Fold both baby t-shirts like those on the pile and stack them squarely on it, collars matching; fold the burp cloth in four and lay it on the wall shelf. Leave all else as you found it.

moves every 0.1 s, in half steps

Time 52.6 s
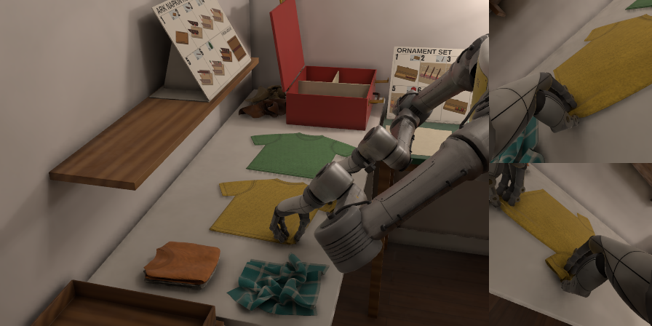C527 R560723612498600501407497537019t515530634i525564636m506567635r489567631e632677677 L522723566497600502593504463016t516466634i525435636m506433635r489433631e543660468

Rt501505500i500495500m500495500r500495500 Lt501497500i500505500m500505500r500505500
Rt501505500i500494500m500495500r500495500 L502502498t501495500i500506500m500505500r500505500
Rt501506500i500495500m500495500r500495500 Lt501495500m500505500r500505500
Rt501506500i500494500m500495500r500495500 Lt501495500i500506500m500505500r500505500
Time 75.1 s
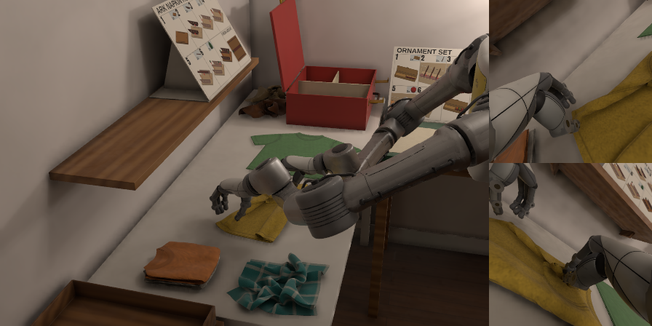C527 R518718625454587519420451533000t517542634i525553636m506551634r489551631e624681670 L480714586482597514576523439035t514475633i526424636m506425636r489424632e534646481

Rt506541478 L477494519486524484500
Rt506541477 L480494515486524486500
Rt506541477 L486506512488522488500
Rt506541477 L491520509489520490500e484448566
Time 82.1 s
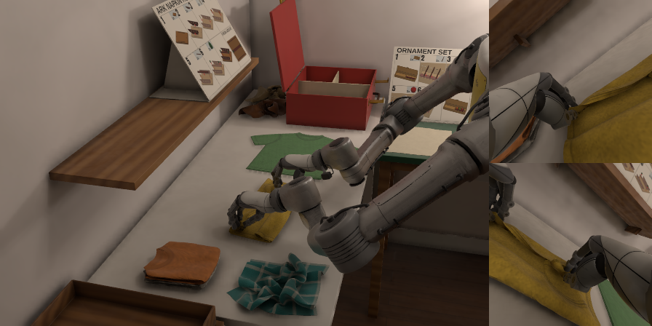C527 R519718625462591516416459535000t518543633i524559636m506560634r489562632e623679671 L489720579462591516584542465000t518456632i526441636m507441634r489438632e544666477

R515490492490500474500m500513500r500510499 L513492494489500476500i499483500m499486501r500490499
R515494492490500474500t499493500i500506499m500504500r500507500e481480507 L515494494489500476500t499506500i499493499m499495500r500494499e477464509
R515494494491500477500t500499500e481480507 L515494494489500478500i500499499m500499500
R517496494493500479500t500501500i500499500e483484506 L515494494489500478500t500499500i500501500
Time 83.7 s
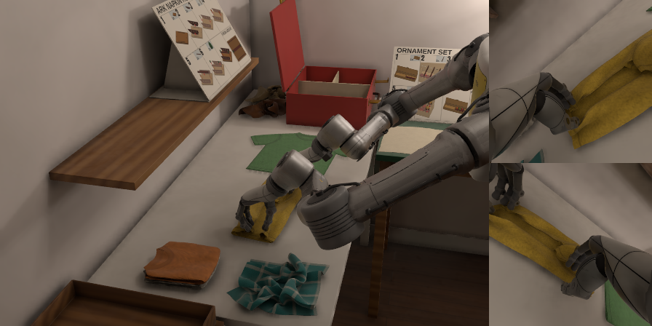C527 R533717619501600500408501538035t514525634i524576635m507576635r489577631e619674673 L500719575500600500592501462027t515470634i525426635m506427635r489431631e537652477

R502496498 L504498499
R507486497500494500500 L509488495500506500500m500501500r500501500
R511474495500488500500 L512476490500514500500
R513462494500478502500 L514464484500522500500
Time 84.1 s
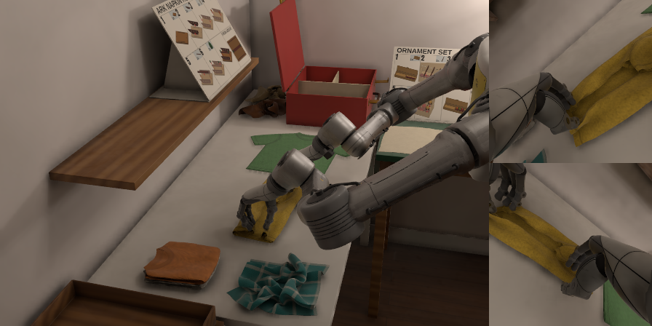C527 R534715619501600500406501534035t514525634i524576635m507576635r489577631e619672674 L501717574499600500591501458026t515470634i525427635m506428635r489432631e537651475

R511456494500470500500e501460535 L517460480500530500500r500501500
R507456495500466500500 L515462478500534500500t499504500i500498500m500496500r500492500
R503460496498466500500 L509470479500534498500t499505500i500497500m500495500r500491500
R498464498498464500500 L507476481500534498500e494452469
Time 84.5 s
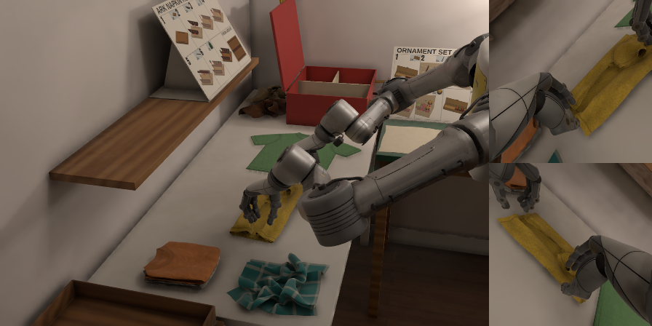C527 R535706618500600500401500512035t514525634i524576635m507576635r489577631e619664681 L504710570499600500579501438031t515473634i525425635m506425635r489426631e536643467

R496466499500464500500 L505476482500536500500
R494470499500466500500 L505478482500536500500
R492472499498466500500 L503480482500534500500
R486474498498464500500 L503484482500534498500
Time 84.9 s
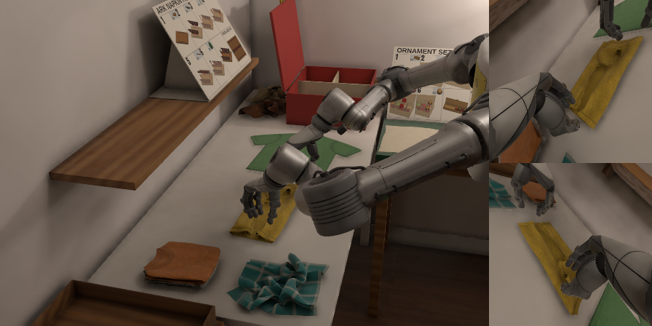C527 R533700617500600501401500487035t514525634i524576635m507576635r489577631e619656686 L504706566499600500561500421035t514474634i525424635m506424635r489424631e536634461

R482478499498464500500 L503486482500536498500
R478484501500466500500 L501490482500536498500
R476488501500466500500 L500492484500534500500
R477492503498472500500 L500494488500528500500
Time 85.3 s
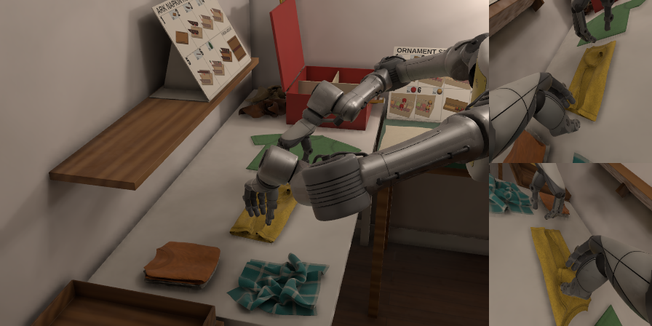C527 R529697617501600501407501462035t514525634i524576635m507576635r489577631e616648688 L504704563500600500539500408035t514474634i525424635m506424635r489424631e535624458

R483494504498480500500 L499496492500520500500
R492496503
hold
hold
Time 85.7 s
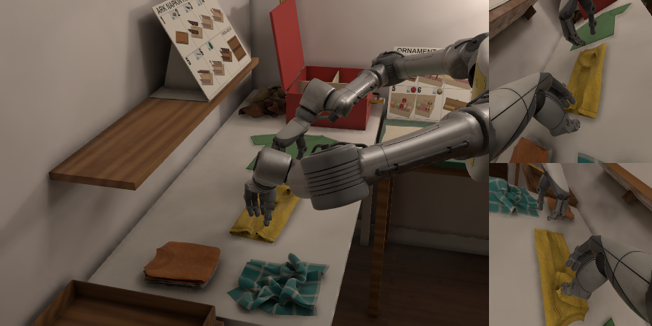C527 R526696618501600500411501454035t514525634i524576635m507576635r489577631e615645689 L504704562500600500530500405035t514474634i525424635m506424635r489424631e534620459

L502498498
R498498498500498500500t500498500i500501500m500501500r500501500 L502498498500502500500t500502500i500498500m500499500r500498500
R487498492500494500500 L504500501500508500500
R472498486500488502500r500501500e468488485 L506500503502512500500m500499500
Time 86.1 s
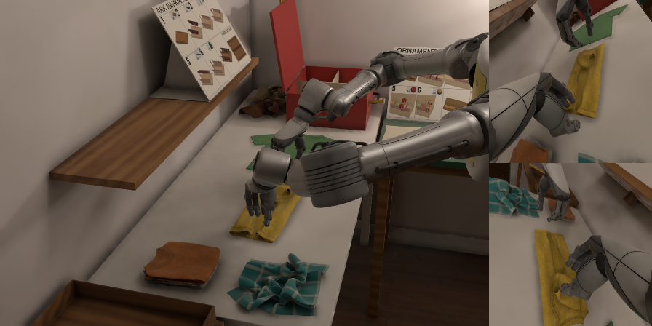C527 R524696617501600500413501451037t514524634i525577635m507577635r489578631e613645688 L504704562500600500527500404037t514476634i525422635m506423635r489422631e534619459

R453500477500480502500 L508500503502520500500
R438502469500476500500e464492481 L509502505502526500500e488458531
R433504462500474500500e430486455 L509504505504530501500
R431504460500472500500 L507504505504528501500
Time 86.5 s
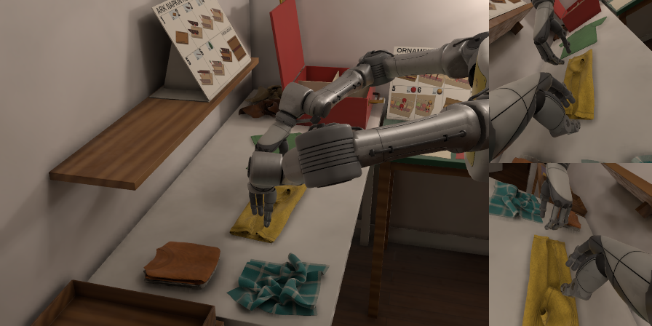C527 R511698610501600500422501437037t514524634i525577635m507577635r489578631e602642682 L505705563499600503509503400038t514476634i525422635m506423635r489422631e532612463

R433504458502472500500 L509506505504528501500
R440506455500472502500 L509508507502528500500
R445510450500472502500 L509510509502528498500
R449514444500472502500 L511512510504528499500
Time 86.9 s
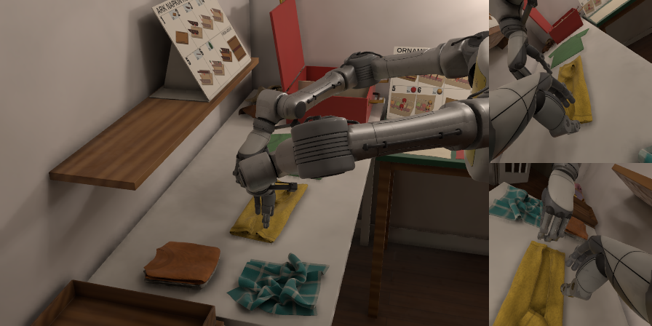C527 R498700601501600500437501422037t514524634i525577635m507577635r489578631e588639669 L507707565501600505489505401038t514476634i525422635m506423635r489422631e530611468

R456518439500472502500 L511516508504526499500
R465522436502474500500 L509518507504524499500
R473534437502476500500 L507522507504522499500
R476542440502480500500 L505526507504520499500
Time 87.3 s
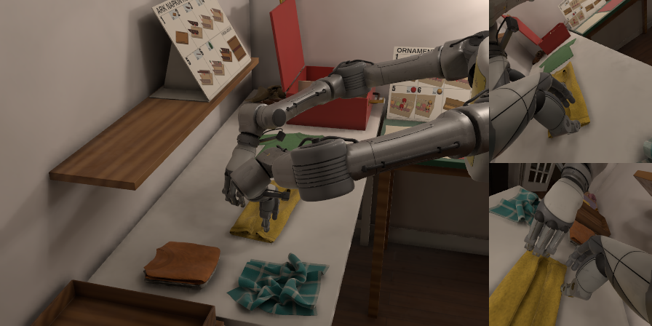C527 R491706588501600501453501412037t514524634i525577635m507577635r489578631e577641653 L508711566502600509472509404038t514476634i525422635m506423635r489422631e531621469

R481550447504482499500 L505530507504516499500
R483550449504484499500 L505530507502514500500
R488542460504488501500 L503524505502510500500e499530520
R494530471504492501500 L504516503502506500500
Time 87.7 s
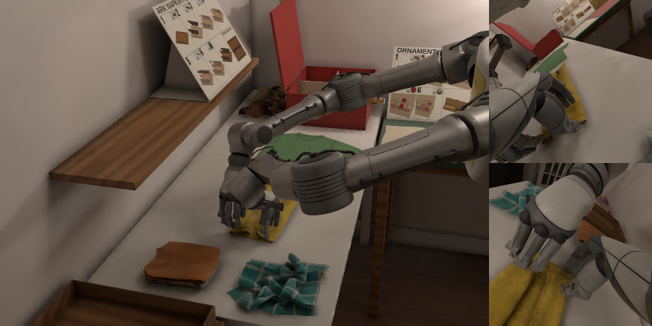C527 R487716579503600503462504408037t514524634i525577635m507577635r489578631e571645636 L508717567504599510464511407038t514476634i525422635m506423635r489422631e531629471

R498514486 L504508503
hold
R504498501500500502500
hold
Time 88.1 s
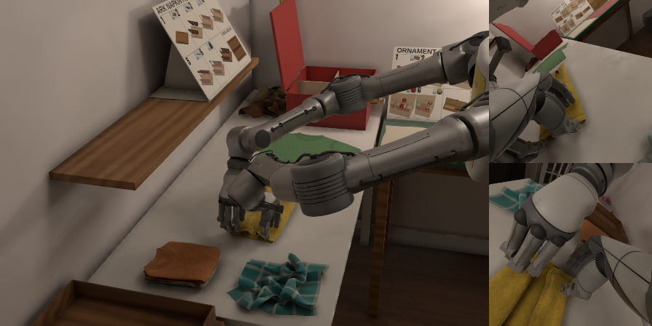C527 R487718577502600504463505407037t514524634i525577635m507577635r489578631e571646633 L508718568504599511463512408038t514476634i525422635m506423635r489422631e531631472

hold
hold
R504496503
hold
L504498503
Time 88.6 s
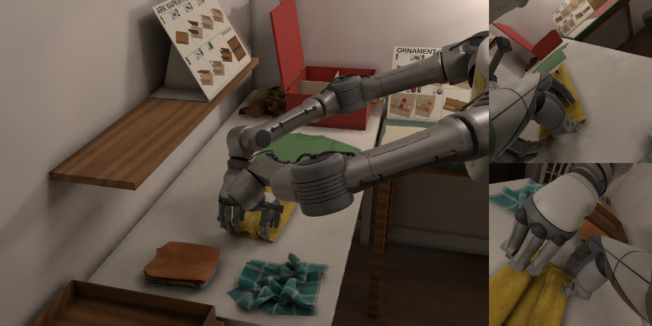C527 R487718577502600504463505407037t514524634i525577635m507577635r489578631e571646633 L508718568504599511463512408038t514476634i525422635m506423635r489422631e531631472

R504496501
hold
hold
R504502501 L502500500
R504506501 L502504500
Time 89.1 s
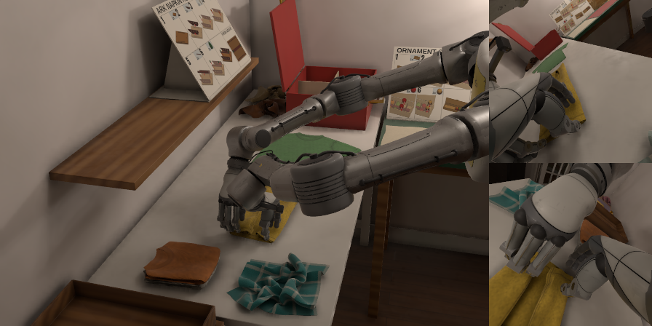C527 R487718577502600504463505407037t514524634i525577635m507577635r489578631e571646633 L508718568504599511463512408038t514476634i525422635m506423635r489422631e531631472

R504510501 L504510501
R504514503 L504514503
R504516503 L502516502
R504516503 L502516500
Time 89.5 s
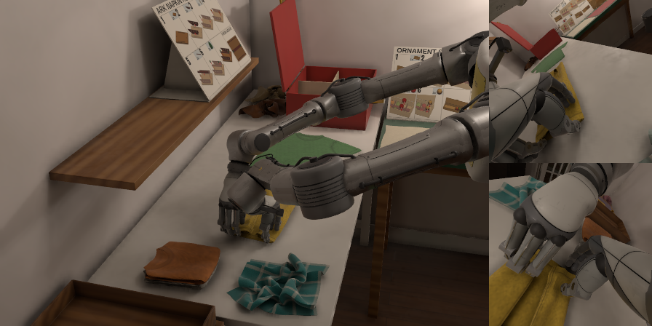C527 R486721577502600504463505407037t514524634i525577635m507577635r489578631e571648631 L508721568504599511463512408038t514476634i525422635m506423635r489422631e531633473

R504514501 L502512500
R504510501 L504508501
R504504501
Rt500501500
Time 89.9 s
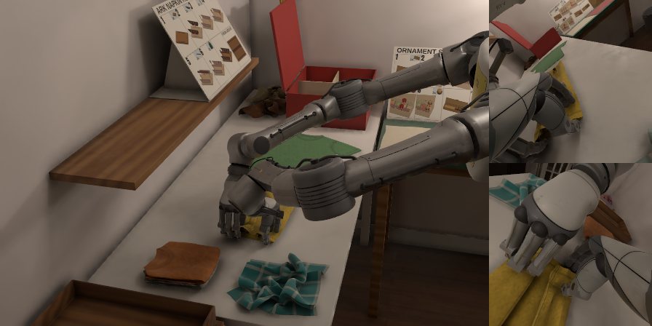C527 R487723577502600504463505407038t514523634i525577635m507577635r489578631e571649630 L508722568503599511463511408038t514476634i525422635m506422635r489422631e531634473

hold
L504508501
Rt500502500i500499500m500498500r500498500 Lt500499500i500502500m500502500r500502500
Rt501505500i500496500m500495500r500495500 Lt501496500i500505500m500505500r500505500
Rm500495500r500495500
Rt501505500i500496500m500495500r500495500 Li500505500m500505500r500505500
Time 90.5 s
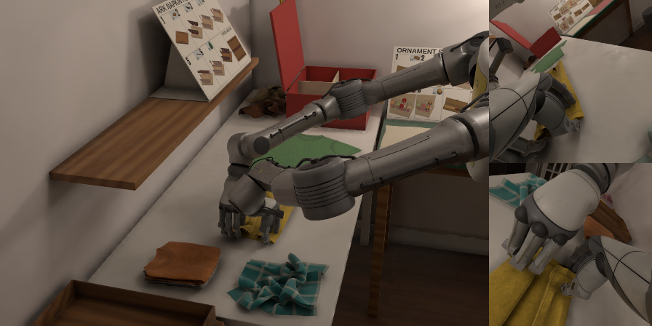C527 R487723577502600505463505407033t514524634i524574635m507573635r489574631e571649630 L508722568503599510463511408033t514475634i525426635m506426635r489426631e531634473

Rt501505500i500496500m500495500r500495500 Li500505500m500505500r500505500
R504504501t501505500i500496500m500495500r500495500 Li500505500m500505500r500505500
Rt501506500i500496500m500495500r500495500 Lt501496500i500505500m500505500r500505500
Rt501506500i500496500m500495500r500495500 Li500505500m500505500r500505500
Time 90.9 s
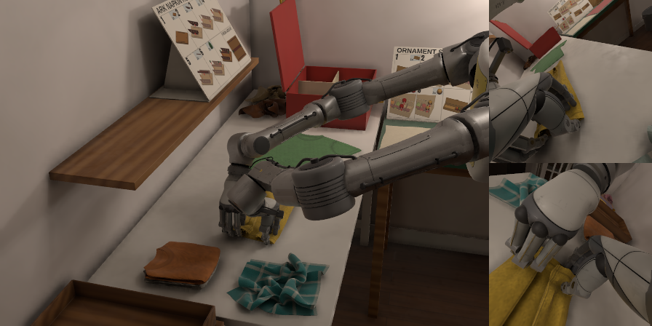C527 R487723577502600505463505407026t515526635i525569635m507567635r489568631e571649630 L508722568503599510463511408027t514475634i525432636m506432636r489432631e531634473

Rt500501500i500496500m500495500r500495500 Lt501495500i500505500m500505500r500505500
Ri500496500m500494499r500495500 Li500505500m500506500r500505500
Ri500496500m500494499r500495500 Lt501494500i500506500m500506500r500505500
Ri500495500m500495500r500495500 Lt501493500i500506500m500506500r500505500
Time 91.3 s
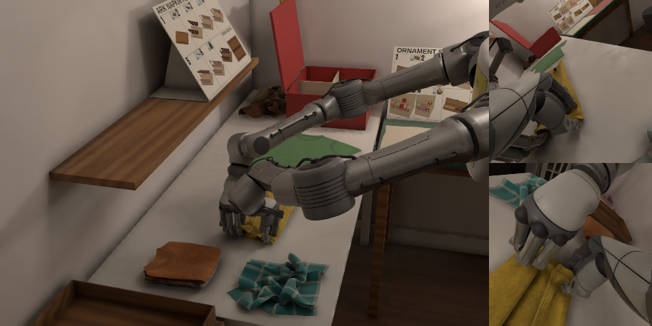C527 R487723577502600505463505407020t515526635i525564635m507560635r489561631e571649630 L508722567503599510463511408020t515474634i525439636m506438636r489438631e531634473

Ri500495500m500496500r500495500 Lt501492500i500506500m500506499r500505500
Ri500495500m500495500r500495500 Lt501491499i500506499m500507499r500505500
Ri500495500m500495500r500494500 Lt502491500i500506499m500506500r500506500
Ri500494500m500495500r500495500 Lt501491500i500505499m500506500r500506500
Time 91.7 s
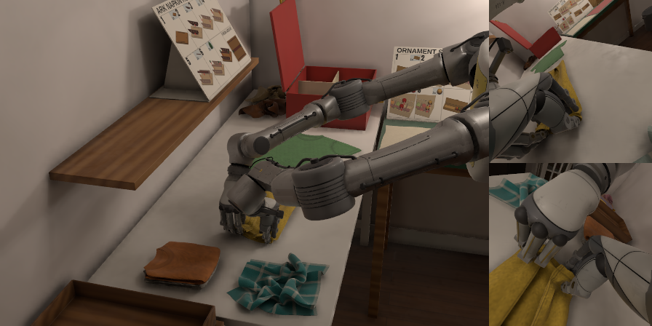C527 R487723577502600505463505407014t515526635i525559636m507554635r489555632e571649630 L508722568503599510463511408007t515468635i525446635m507445636r489444632e531634473

Ri500494500 Lt501493500m500502500
Ri500493499 Lt502490499m500500499
Rt502520496i498491496m499495498 Lt502489499
Rt504536488i496484492m499491495 Lt502489499
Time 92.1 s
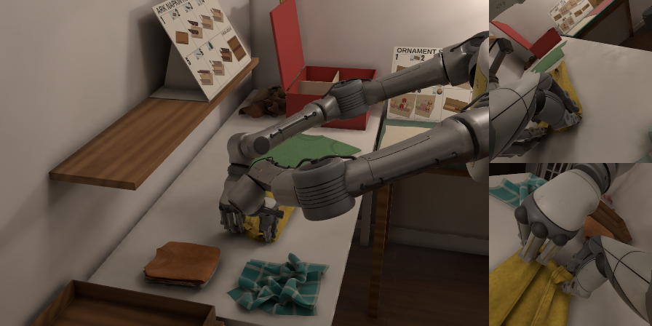C527 R487723577502600505463505407009t515527635i525552635m507552635r489552632e571649630 L508722568503599511463511408003t516465636i525448635m507445636r489448632e531634473

Rt506545480i495481489m499488493 Lt502486496i498505498m500504498
Rt505541480i495479489 Lt504470488i496514494m499510496
Rt505540481 Lt506457479i493522489m498514493
Rt505541481i495478489 Lt506455476i492523488m498515492
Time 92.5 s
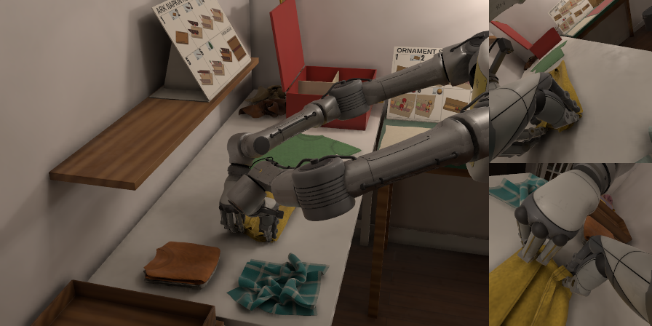C527 R487723577502600505463505407000t516535634i524551634m506550635r489552632e571649630 L508722568503599511463511408000t516461635i527450634m507445636r489448632e531634473

Rt505541480 Lt506456476i491520489
Rt505542480i493478488 Lt506456476i492521488
Rt506542480 Lt506456476
Rt506542480 Lt506457477
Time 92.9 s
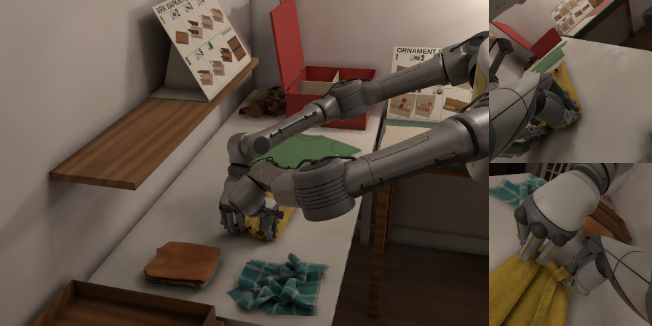C527 R487723577502600504463505407000t516535634i525550634m506551635r489552632e571649630 L508722568503599511463512408000t517460635i526448635m508446635r489448632e532634473

Rt506543479 Lt506457477m497514493
Rt506543479 Lt506457477
Rt506542479 Lt506457477
Rt506542479 Lt506458477
Rt506542479 Lt506458477
Rt506542479 Lt506458477
Rt506542479 Lt506458477
Rt506542479 Lt506458477
R504496503t506542479 L504500501t506458477
R505486505498502502500t506542479e498492512 L504488503498502500500t506458477
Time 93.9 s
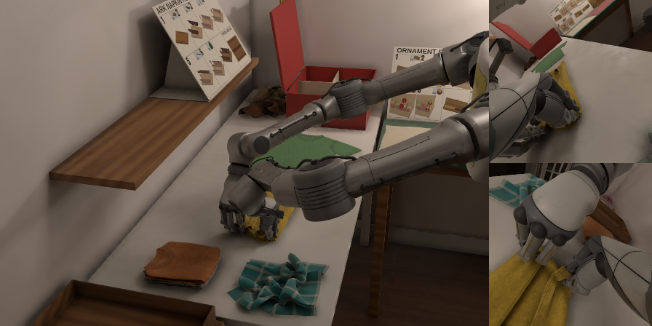C527 R487723577502600504463505407000t516535634i525550634m506551635r489552632e571649630 L508722568504599511463512408000t517459635i526448635m507447635r489449632e532634473

R507470507496502501500t506542479 L505472507496504501500t506458477
R510454512493502503500t506542479 L508454511493504503500t506458477e490462513
R514446518492504503500t506542479 L514446518492502503500t506458477e487452520
R515446524491504505500t506542479 L515446522492502503500t506458477
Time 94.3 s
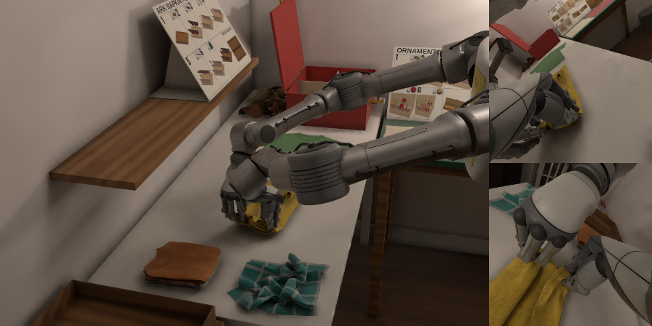C527 R488714579500600500461500408000t516535634i525550634m506551635r489552632e572645639 L510713570502600506461507408000t517459635i526448635m507447635r489449632e530626474

R516452531489502505500t506542479 L516452529490502503500t506458477
R516454533490500503500t506542479 L516456531489502505500t506458477
R517458537490500503500t506542479 L517458535489500505500t506458477
R519458539492500503500t506542479 L519460537491500505500t506458477
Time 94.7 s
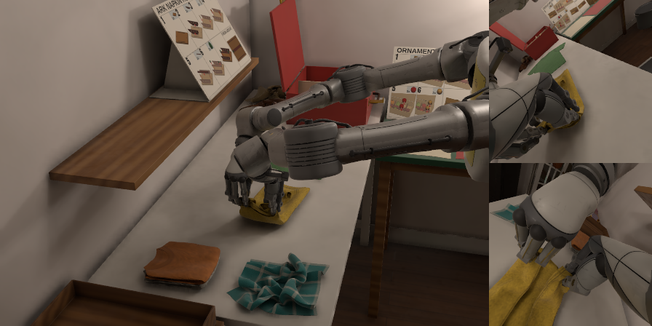C527 R490705586497600493460492409000t516535634i525551635m506551635r489552632e577644651 L512705577499600499460499408000t517459635i526448635m507448635r489449632e528617480

R520462541492500503500t506542479 L522462542491500505500t506458477
R522466542492500503500t506542479 L522466544491500505500t506458477e492464553
R519474539t506542479 L521474539492500503500t506458477
R516482531496500501500t506542479 L516480531t506458477
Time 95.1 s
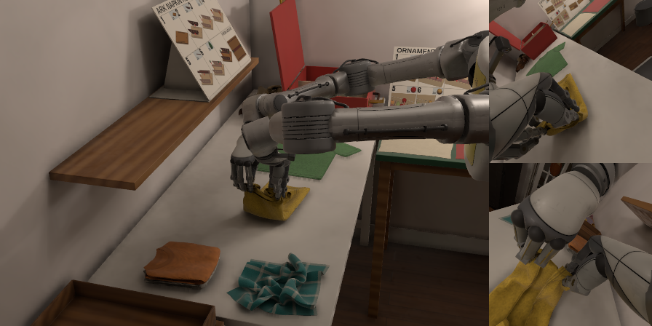C527 R494698594495599488461487409000t516535634i525551635m506551635r489552632e582643660 L516699585497600493460492409000t517459635i526448635m507447635r489449632e526609489

R510490518t506542479 L510490516498500502500t506458477
Rt506542479 L505494505t506458477
Rt506542479 Lt506458477
Rt506542479 L502498498500500500500t506458477
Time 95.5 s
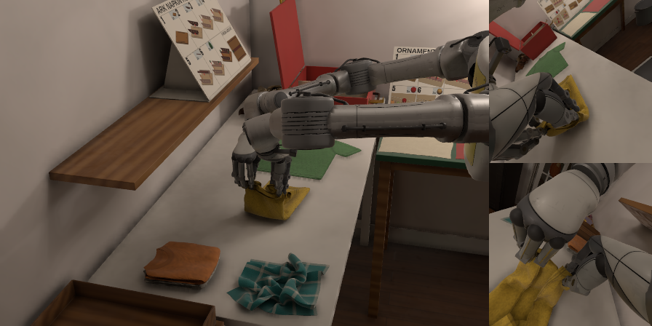C527 R495698595495599488460487409000t516535634i525551635m506551635r489552632e584643662 L516698586496600492460492409000t517459635i526448635m507448635r489449632e526608491

Rt506542479 Lt506458477
Rt506542479 Lt506458477
Rt506542479 Lt506458477
R502500498t506542479 Lt506458477
Rt506542479 Lt506458477
Rt506542479 Lt506458477
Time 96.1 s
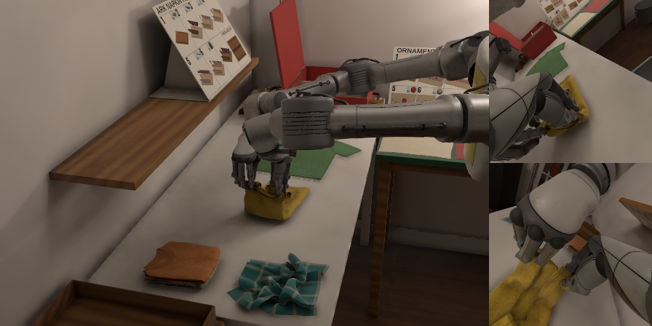C527 R495698595495599488460487409000t516535634i525551635m506551635r489552632e584643662 L516698586496600492460492409000t517459635i526448635m507448635r489449632e526608491

Rt506542479 Lt506458477
Rt506542479 Lt506458477
Rt506542479 Lt506458477
Rt506542479 Lt506458477
Rt506542479 Lt506458477
Rt506542479 Lt506458477
Rt506542479 Lt506458477
Rt506542479 Lt506458477
Rt506542479 Lt506458477
Rt506542479 Lt506458477
Rt506542479 Lt506458477
Rt506542479 Lt506458477
Rt506542479 Lt506458477
Rt506542479 Lt506458477
Rt506542479 Lt506458477
Rt506542479 Lt506458477
Rt506542479 Lt506458477
Rt506542479 Lt506458477
Rt506542479 Lt506458477
Rt506542479 Lt506458477
Rt506542479 Lt506458477
Rt506542479 Lt506458477
Rt506542479 Lt506458477
Rt506542479 Lt506458477
Rt506542479 Lt506458477
Rt506542479 Lt506458477
Rt506542479 Lt506458477
Rt506542479 Lt506458477
Rt506542479 Lt506458477
Rt506542479 Lt506458477
Rt506542479 Lt506458477
R505494507498500500500t506542479 L505494507t506458477
R510488518496500501500t506542479 L510490518496500501500t506458477
R517484533493500503500t506542479e518496527 L517484533493500503500t506458477
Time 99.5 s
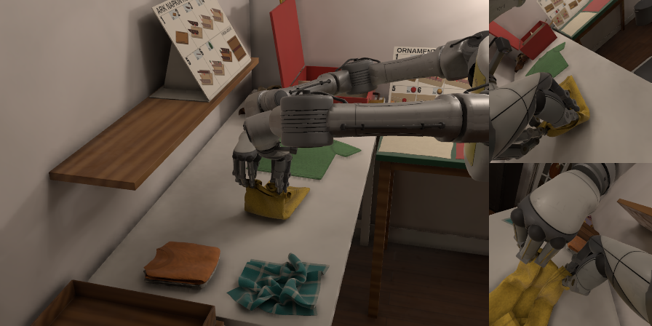C527 R495697597494599486461485409000t516535634i525551635m506551635r489552632e585643664 L517697588496599491460490409000t517459635i526447635m507448635r489449632e526607493

R523480548491500505500t506542479 L525480548491500505500t506458477
R528482559489500505500t506542479 L530482557489500505500t506458477e504480571
R530486561489500505500t506542479 L530486559489500505500t506458477e507480578
R530494559489500505500t506542479 L528494559489500506500t506458477
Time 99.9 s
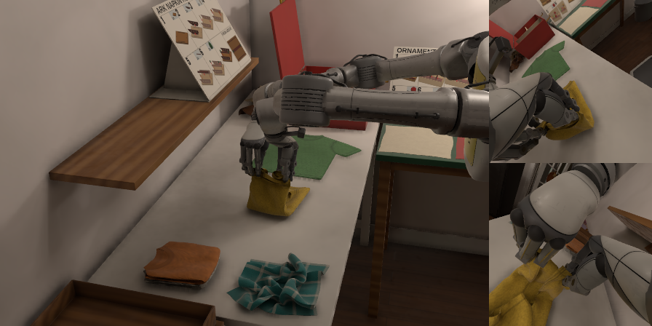C527 R501694609490597479461477411000t516536634i525551635m506551636r489552632e593643673 L522694600493598483461482410000t517459635i526447635m507448635r489449632e527603506

R528504559490500503500t506542479 L528502559489500506500t506458477
R528510557490500503500t506542480 L528510559491500505500t506458477
R526516556489500505500t505542480 L528516557491500505500t506458477
R527522554489500505500t505542479 L529522553491500505500t506458477
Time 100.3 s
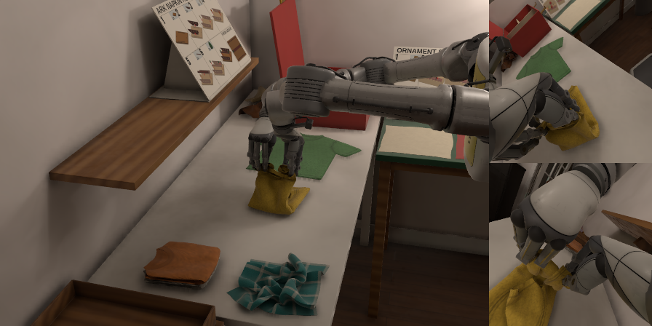C527 R506696621487595471462469413000t516536634i526552635m506552636r489552632e602647679 L528696612490596476461474412000t517458635i526447635m507448635r489449632e530603522

R527526552489498505500t506542479 L527524552491500507500t506458477e525516580
R525530550490498503500t506542479 L525528550491500507500t506458477
R523532550492500503500t505541479 L525530550491500507500t506458477
R524536546492500503500t505541479e520524501 L524536546491500505500t506458477
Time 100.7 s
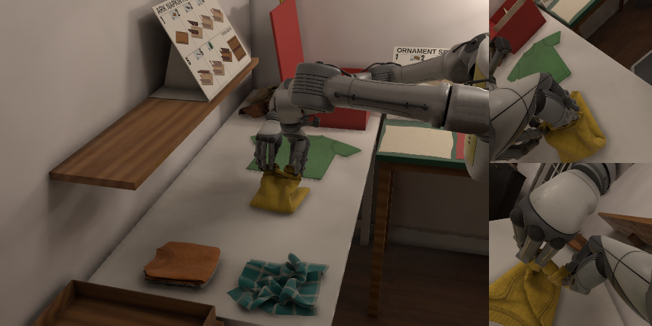C527 R510703632485592464463461415000t516536634i526552635m506552636r489552632e609653682 L532703623487594468462466414000t517458635i526447635m507448635r489449632e535607537

R522540542491500505500t505541479e517526496 L522540542491500505500t506458477
R519546537491500505500t505541479e510528489 L521546537493500505500t506459477
R517552533492500503500t505541479 L517550533493500505500t506459477
R513546524494500501500t505541479 L515548524493502505500t506459477
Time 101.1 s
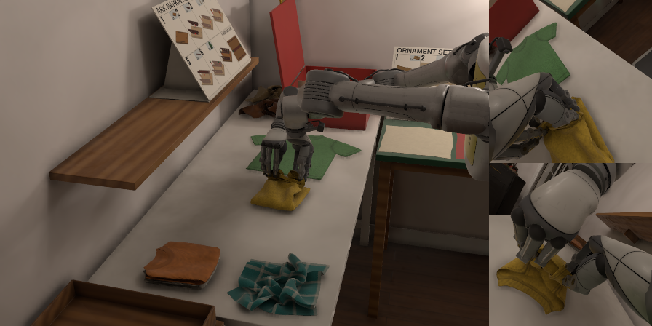C527 R514712639482589459464455418000t516536634i526552635m506552636r489552632e613658681 L536711630485592463463460416000t517458634i526447635m507448635r489449632e542615550

R510538516496500501500t505541479 L510538514t506459477
R505522507t505541479 L505522505500500502500t506459477
R504508501t505541479 L502508500t506459477
Rt505541479 Lt506459477
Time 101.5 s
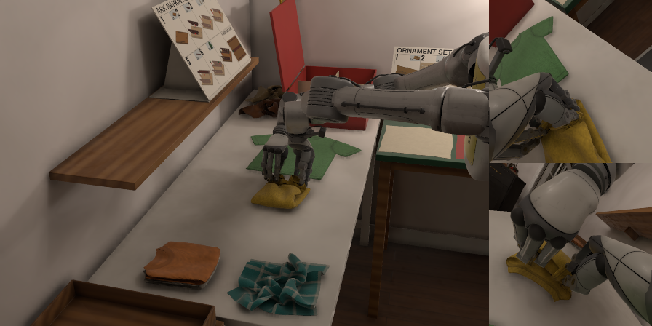C527 R515717641482588457465453419000t516536634i526552635m506552636r489552632e613662679 L537717632483591461464458417000t517458634i526447635m507448636r489449632e546621554

Rt505541479 Lt506459477
Rt505541479 Lt506459477
Rt505541479 Lt506459477
Rt505541479 L501498496t506459477
R501496496t505541479 L501498494t506459477
